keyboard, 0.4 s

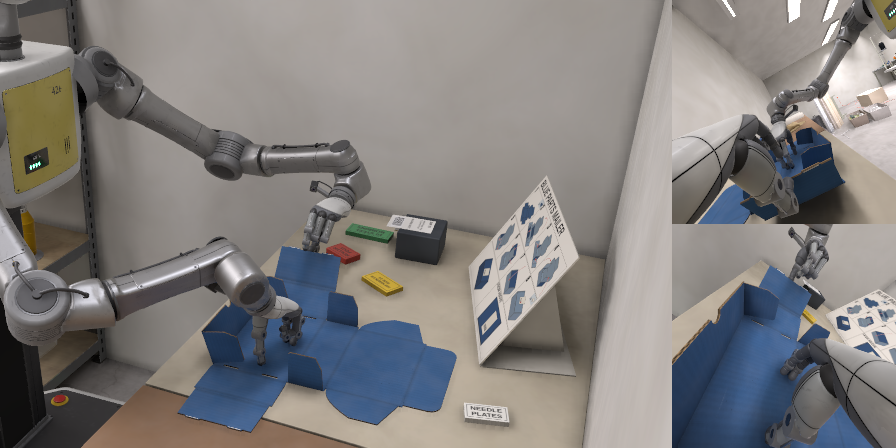R -76 898 1315, 1 100 0, 61 -1 80, 74, tips 11 5 134, 25 95 136, 6 95 135, -11 44 70. L -22 808 1568, -31 80 -50, 19 57 80, 17, tips 16 -29 121, 17 -79 124, 7 -47 80, -11 -43 71. Base. Camera 1696, 2 43 90, 100 -5 0

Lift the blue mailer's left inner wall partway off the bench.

R> z6 L> a13 r22 s39 i3 e1 l1 z5 thumb -2 5 1
